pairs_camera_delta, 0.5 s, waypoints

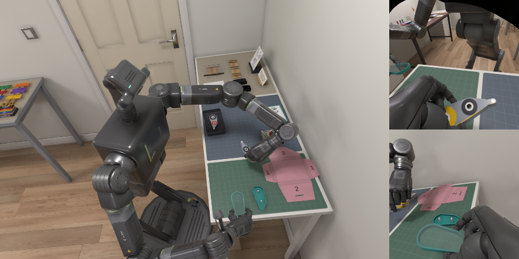R 181 330 1004, 3 -18 98, 99 -11 -5, 21, tips 14 24 125, 14 75 125, 6 45 63, -10 43 56, -22 42 51. L 266 115 1178, -20 34 92, 80 -49 35, 22, tips 15 -21 124, 16 -71 125, 7 -44 66, -10 -41 59, -21 -40 54. Base. Camera 1056, -11 -67 -73

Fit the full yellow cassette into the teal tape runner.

R: grip=-15 thumb thumb_x=+3 thumb_y=+25 thumb_z=-7 index index_x=+3 index_y=-23 index_z=-6 middle middle_x=+0 middle_y=+0 middle_z=+0 ring ring_x=+0 ring_y=+0 ring_z=+0 little little_x=+0 little_y=+0 little_z=+0 | L: position x=+4 y=+18 z=-25 rotation rx=+2.8 ry=-29.3 rz=-19.4 grip=-15 thumb thumb_x=+1 thumb_y=-17 thumb_z=-4 index index_x=+2 index_y=+18 index_z=-4 middle middle_x=+0 middle_y=-1 middle_z=-4 ring ring_x=-1 ring_y=-2 ring_z=-3 little little_x=+0 little_y=-1 little_z=-2 | base forward=+0 left=+0 turn_left=+0.0
